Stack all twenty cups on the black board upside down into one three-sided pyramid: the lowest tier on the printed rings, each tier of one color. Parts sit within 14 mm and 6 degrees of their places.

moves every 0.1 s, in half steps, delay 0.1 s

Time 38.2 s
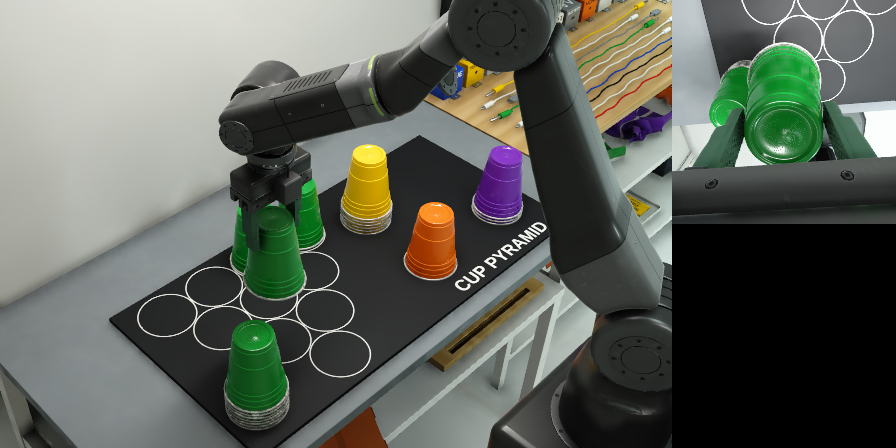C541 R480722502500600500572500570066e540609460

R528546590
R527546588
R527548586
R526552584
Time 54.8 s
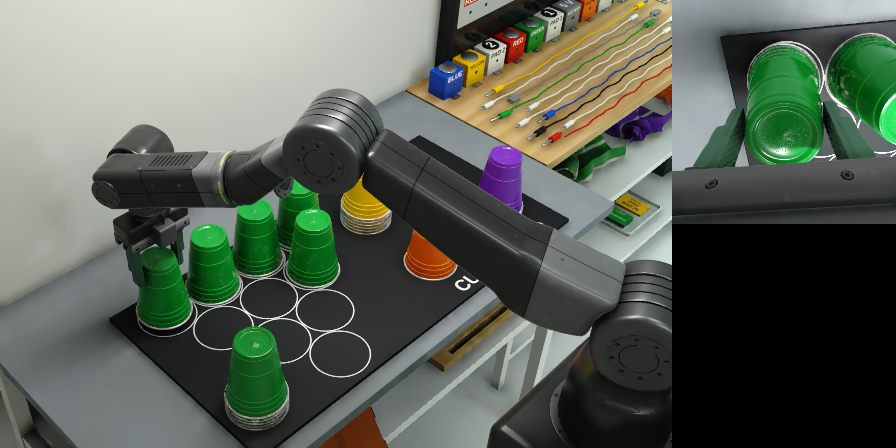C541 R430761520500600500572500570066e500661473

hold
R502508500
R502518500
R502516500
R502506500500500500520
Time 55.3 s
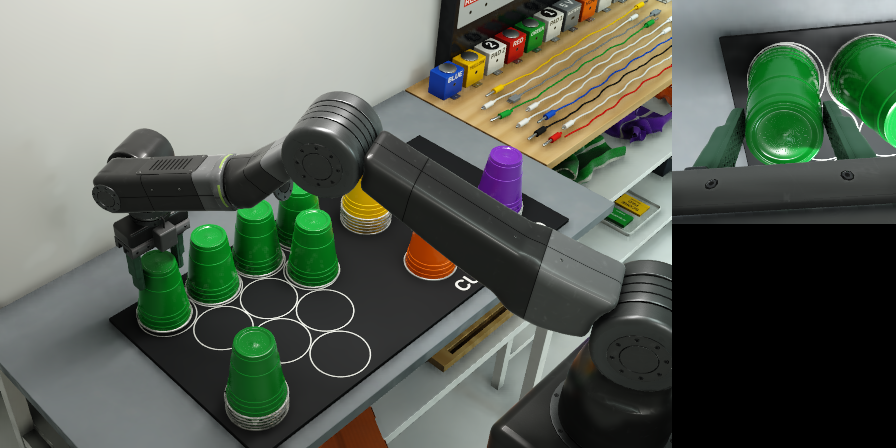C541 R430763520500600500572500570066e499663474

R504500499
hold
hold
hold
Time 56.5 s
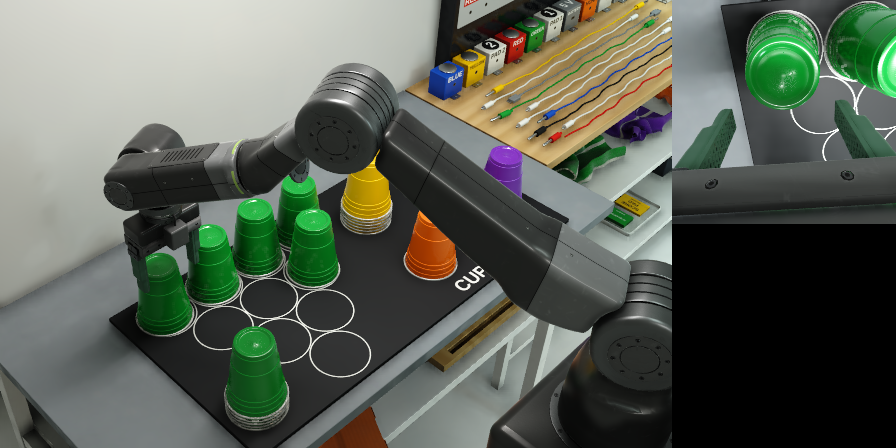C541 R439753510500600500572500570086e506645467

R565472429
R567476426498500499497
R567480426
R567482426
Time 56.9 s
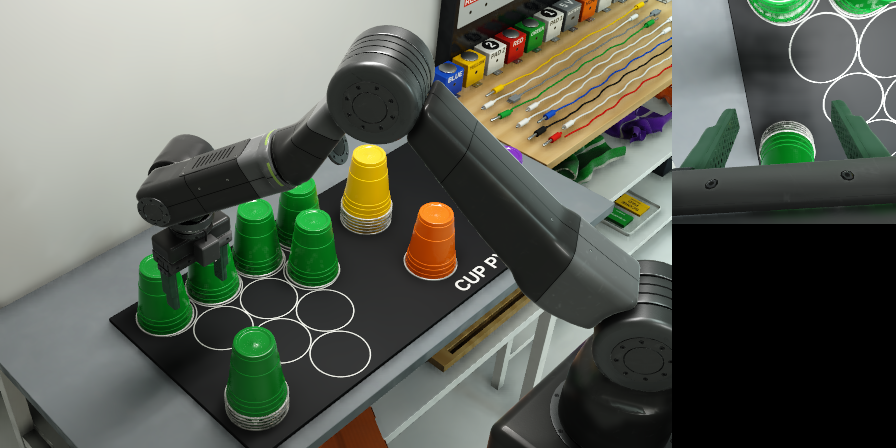C541 R455748492500600500571500570080e514630459

R567482426500500500500
R567482428
R560484434
R552486444
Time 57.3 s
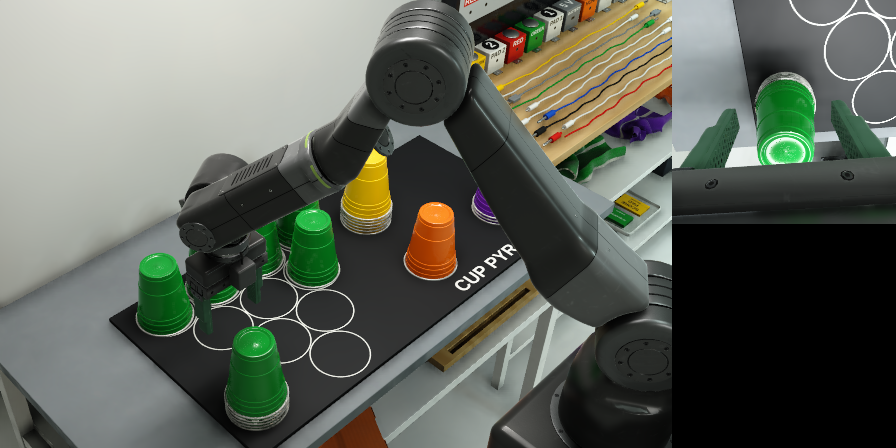C541 R466745479500600500571500570080e523619450

R539490458
R526494473
R515496486
hold
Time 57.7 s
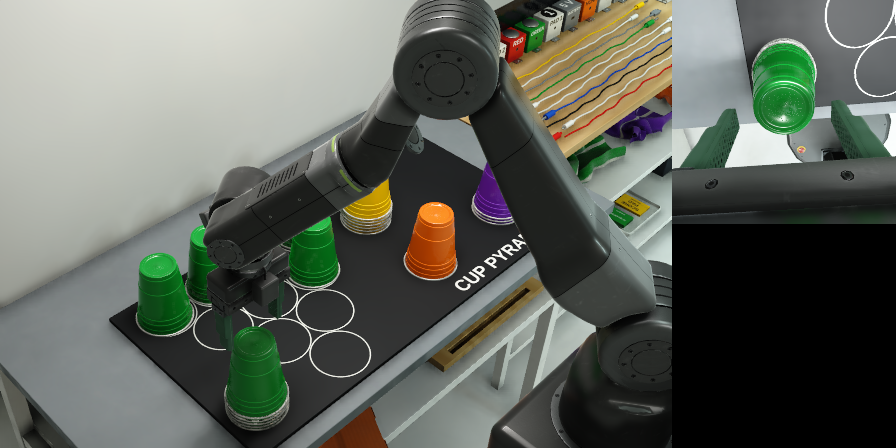C541 R472744472500600500572500570080e527615447

hold
hold
R502528500500500500497
R502558500
R502564500
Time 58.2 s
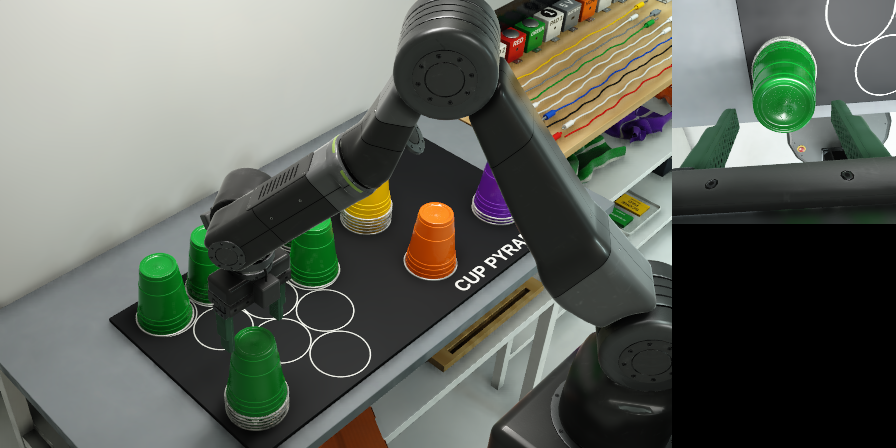C541 R472750472501600500571500570080e523618447

R502548500
R502526500500500502497
hold
hold
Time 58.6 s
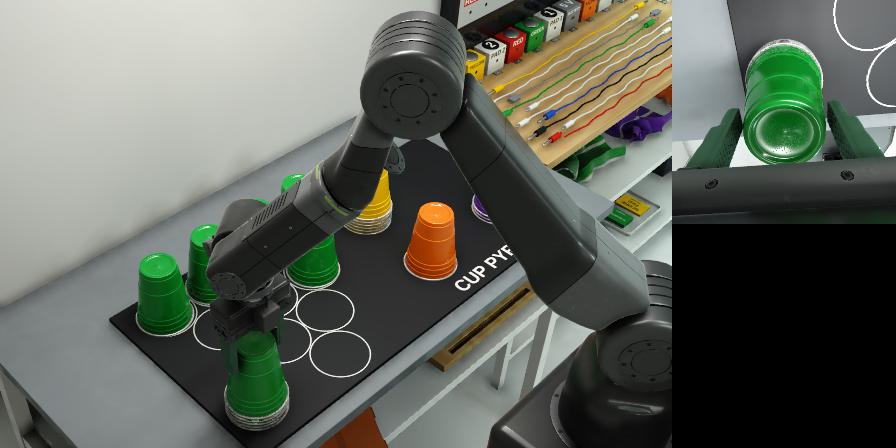C541 R472757472500600500572500570074e519622448

R502498500500500500497
hold
R502498501500500500497
hold
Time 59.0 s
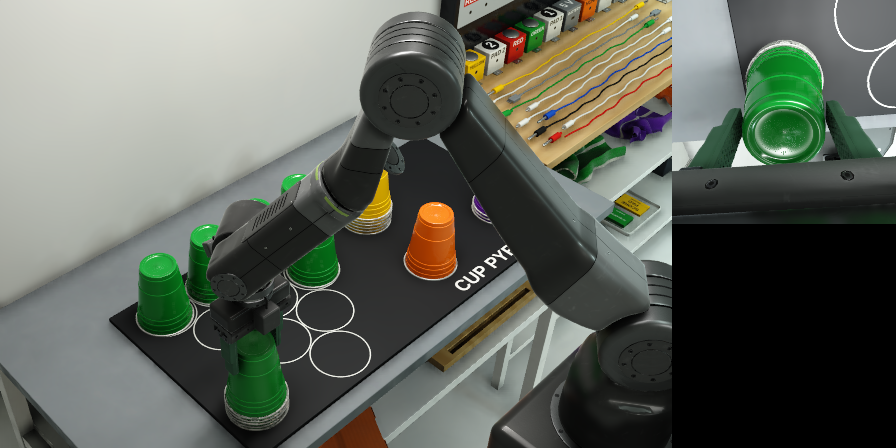C541 R472757472500600500571500570070e519622448

R504494499500500500497
R504478499
R502456500500500500497
R502432500500500500497
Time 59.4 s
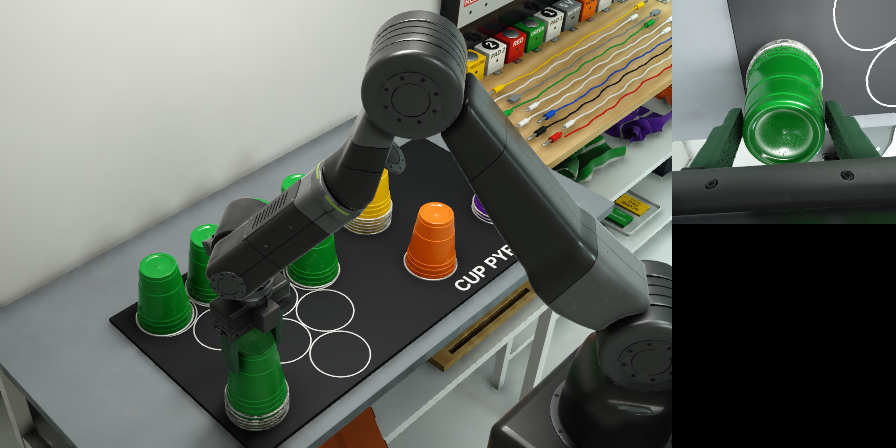C541 R472752472500600500571500570069e522620447

R502414500500500500497
R502400501500500500497
R503394505500500500497
R503398520500500500497
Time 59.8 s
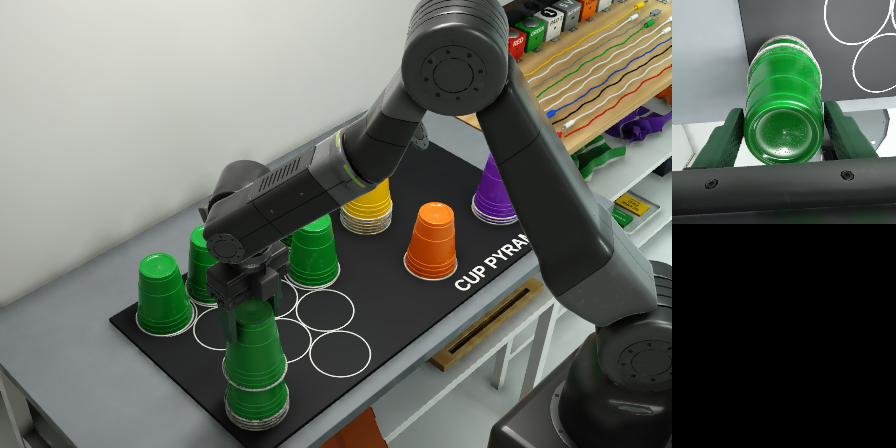C541 R472735472500600500572500570067e534610445

R504410540500500500497
R506448568500500500497
R507488591
R505522599500500500497
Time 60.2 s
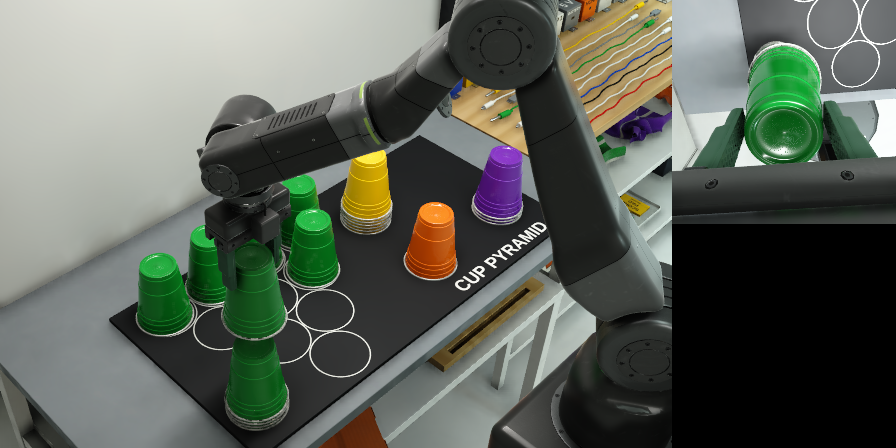C541 R473720486500600500571500570066e539608451

R505540598
R506550595
R506552593500500500497
R506556591
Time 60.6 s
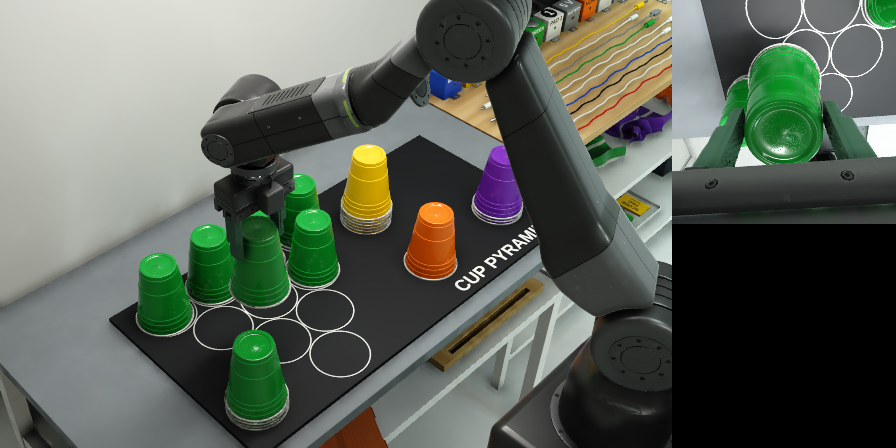C541 R473730507501600499571500570066e532615463

R507560587
R505566581
R505574573
R503580557
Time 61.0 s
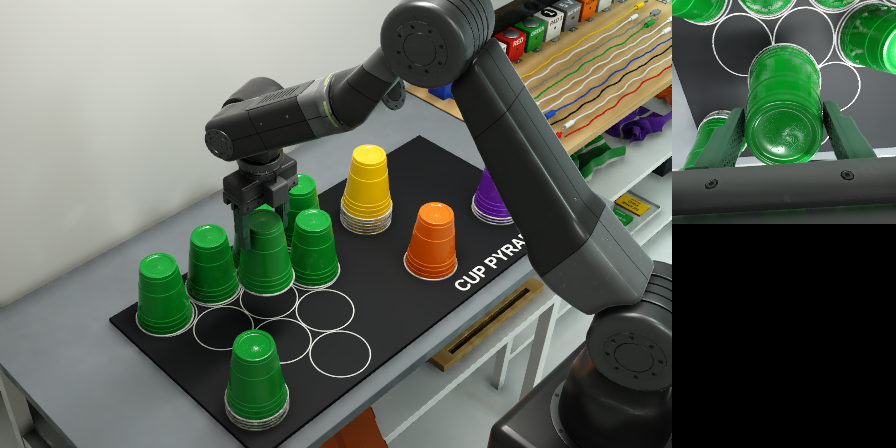C541 R474743523501600499571500570066e525627476

R504578540
R504562524
R502546510
R501522504
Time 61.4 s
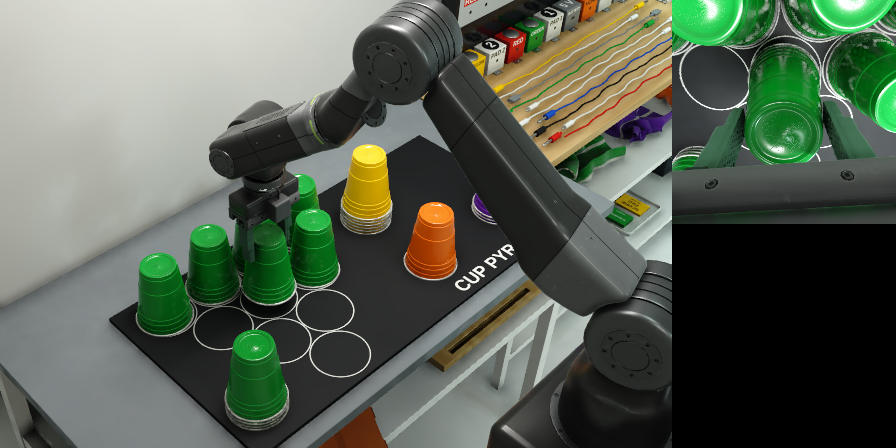C541 R474758531501600499571500570066e520636482

R502506500
hold
hold
R502498500
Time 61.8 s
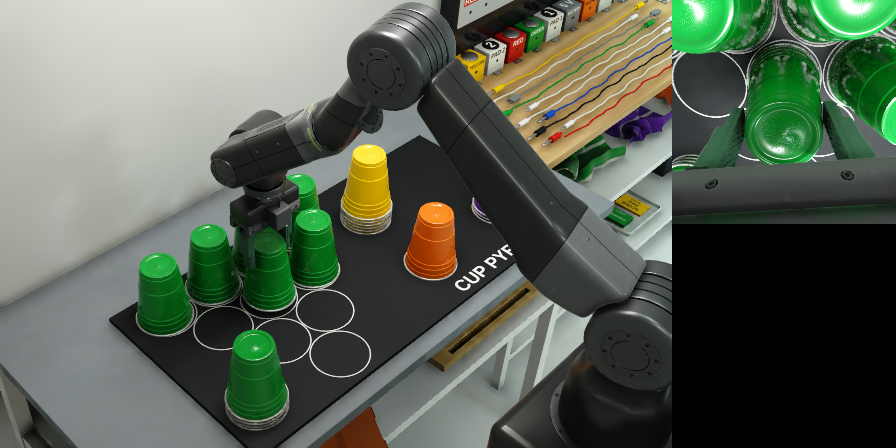C541 R474760531500600500571500570066e519637483

hold
R502504500
R502516500
R502520500
R502512500
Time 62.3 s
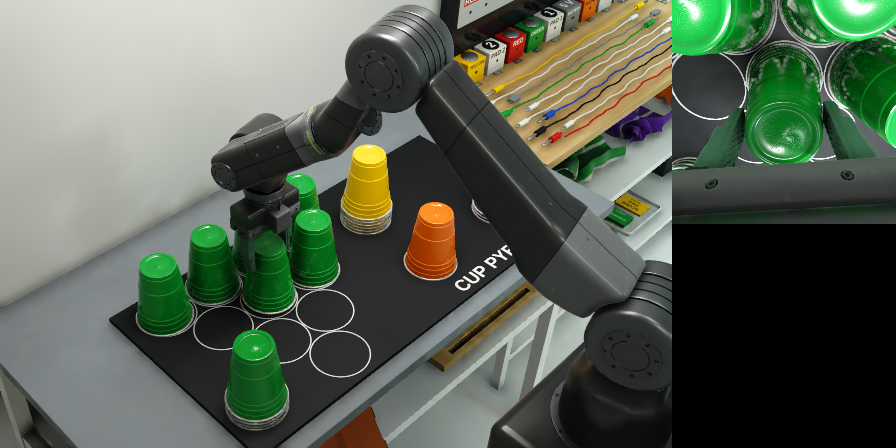C541 R474763531500600500571500570066e518639483

R502504500500500500520
hold
hold
hold
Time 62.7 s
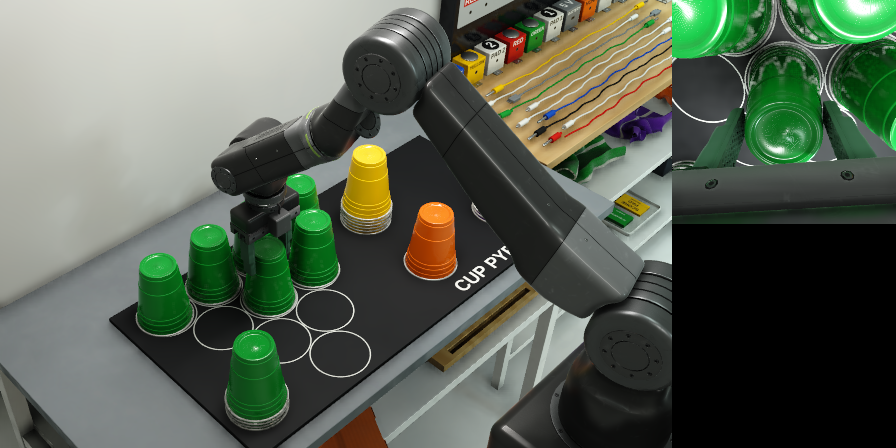C541 R474764531500600500571500570066e518639483

hold
hold
R502488500
R501468498
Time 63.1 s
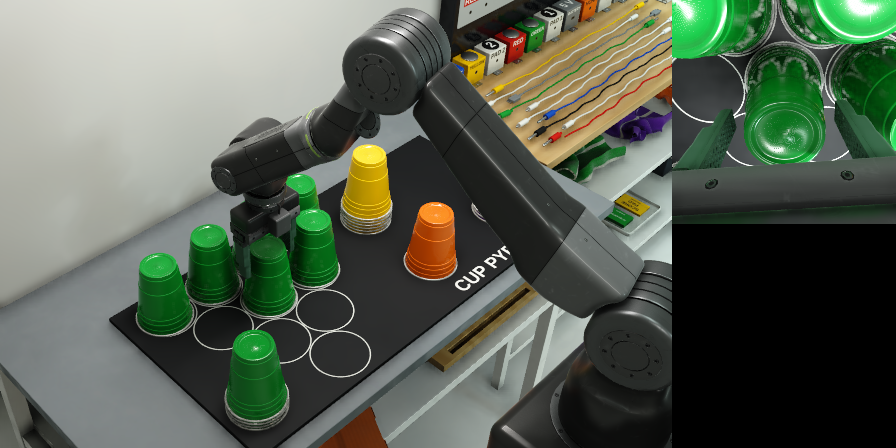C541 R474763531500600500571500570086e518639483

R501448487
R501434471
R499436447500500500497
R500450422
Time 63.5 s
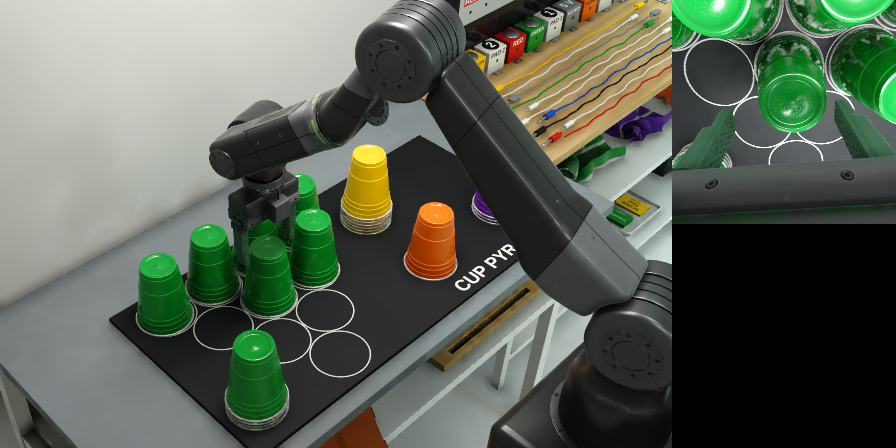C541 R474750523500600500571500570086e523630477

R498468408
R497480402
R499488402500500500497
R499494402
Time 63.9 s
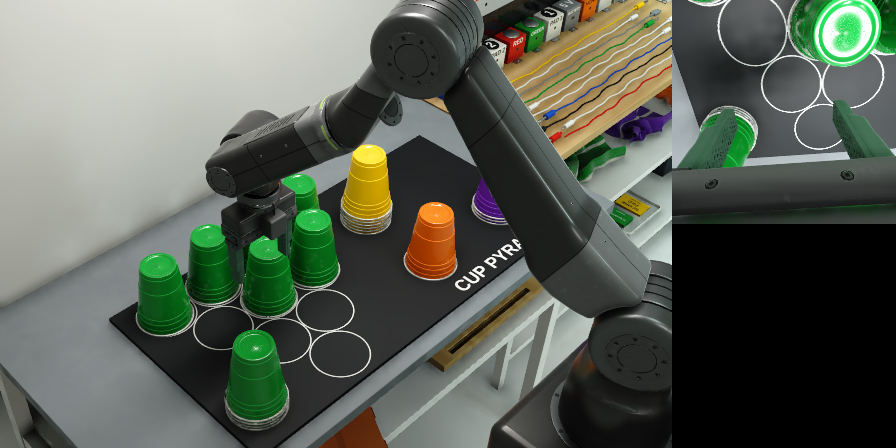C541 R473746504500600500571500570081e525622464

R498496400
R498496400
R500496405
R499498418
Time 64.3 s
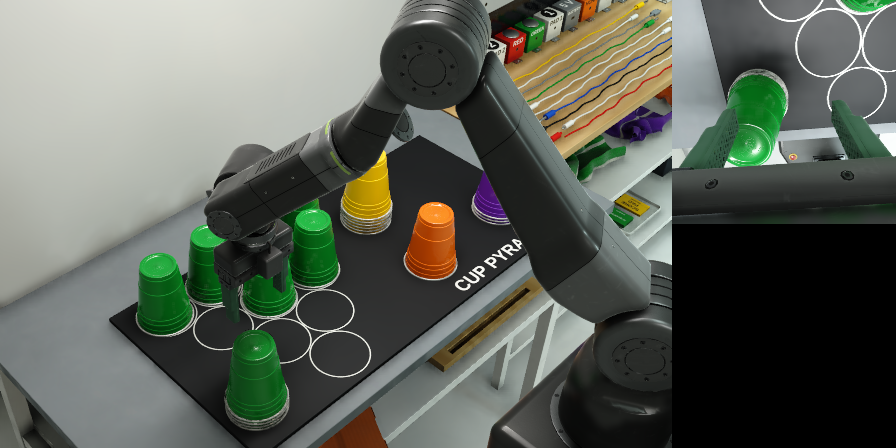C541 R472746483500600501571499570081e526617453

R501498434498500500497
R501498452
R501498471
R502498489500500500497
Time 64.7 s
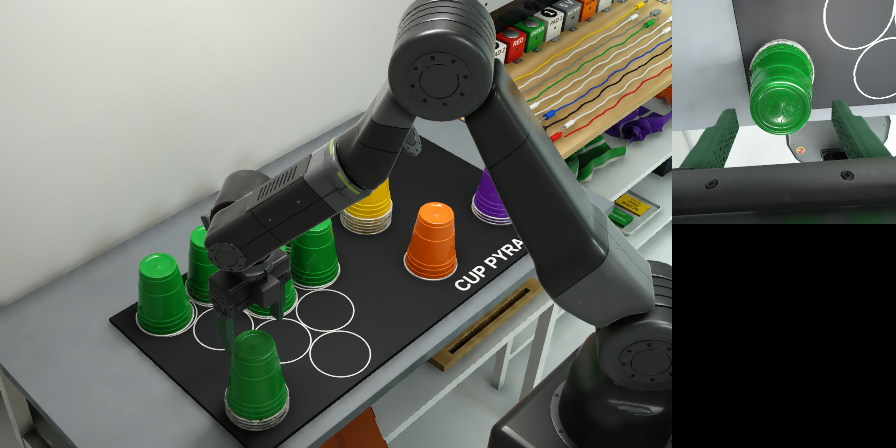C541 R472746472500600500572500570078e526616447

hold
hold
hold
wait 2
R504530499500500500497
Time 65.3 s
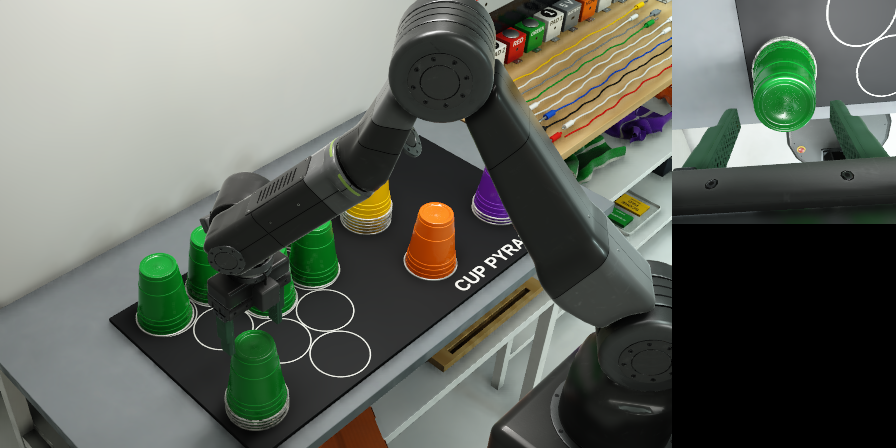C541 R472746472500600500571500570078e526616447

R504558499
R504562499
R502548500
R504526501500500502497
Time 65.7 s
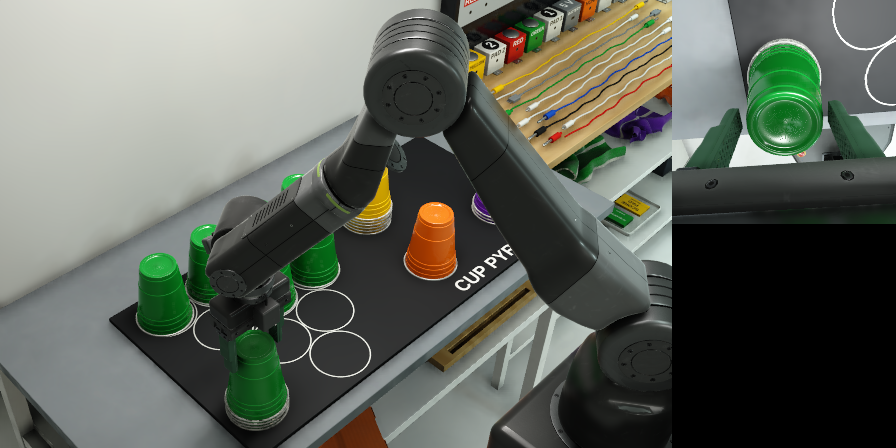C541 R472758472501600500571499570075e519623448

hold
hold
R502498500500500500497
hold
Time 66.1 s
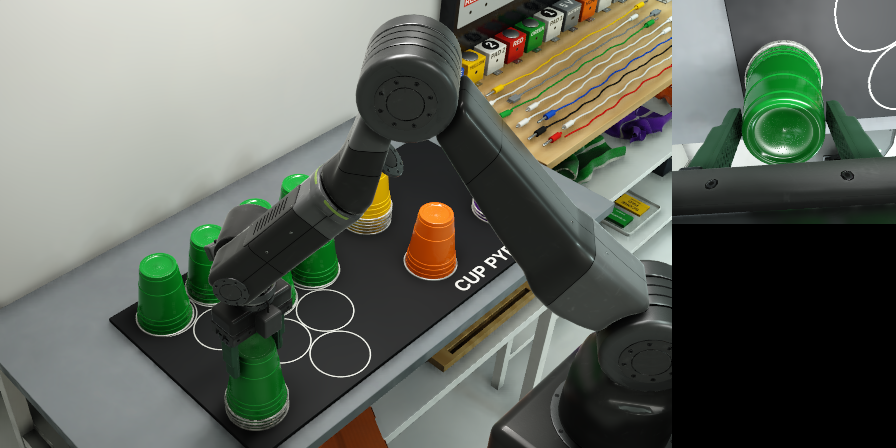C541 R472759472500600500571500570070e518623448

R502496500500500500497
R502478500
R502454500500500500497
R504430499
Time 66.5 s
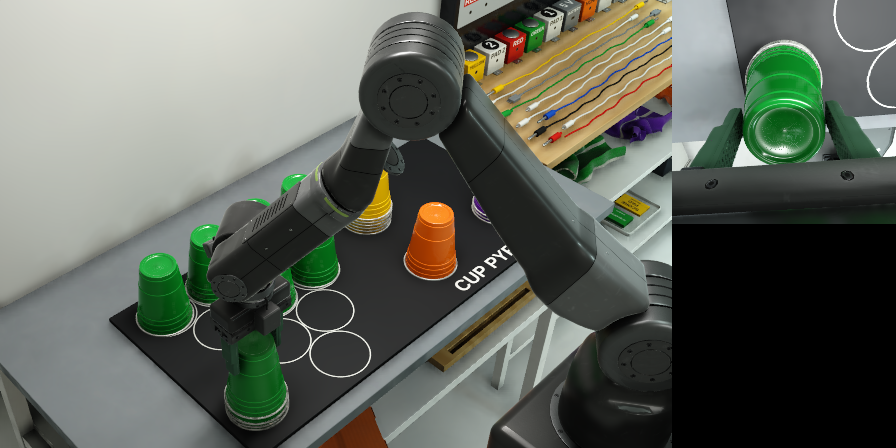C541 R472754472500600500572499570069e521621447

R502412500500500500497
R502398501500500500497
R505392505500500500497
R513396520498500500497
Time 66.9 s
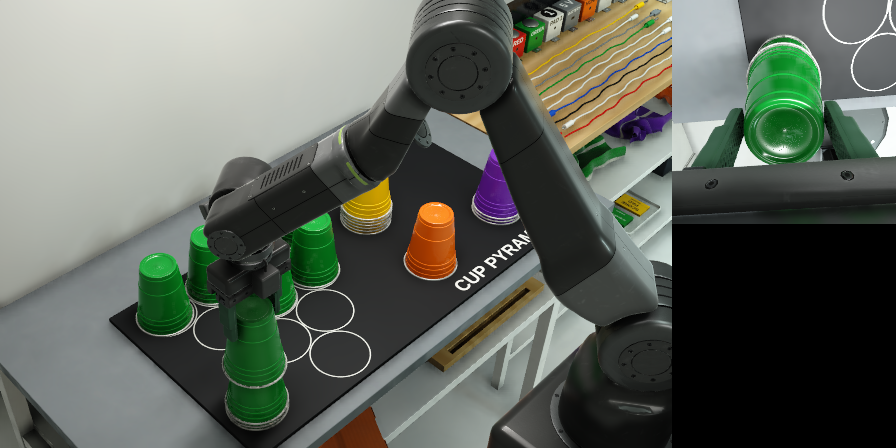C541 R472734472500600500572500570068e533610445

R523408538498500500497
R536442565500500500497
R547478585502500500497
R551510593
